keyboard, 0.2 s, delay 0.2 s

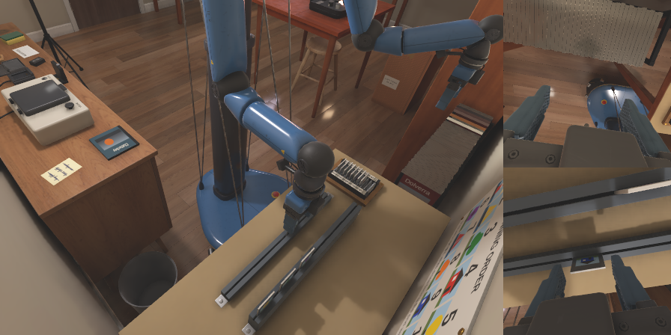R 155 658 433, 0 100 0, -69 0 -72, 62. L 671 534 834, 0 100 0, -70 0 -72, 94. Base. Camera 739, 4 73 68, 100 -5 0

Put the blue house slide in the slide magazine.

R> f8
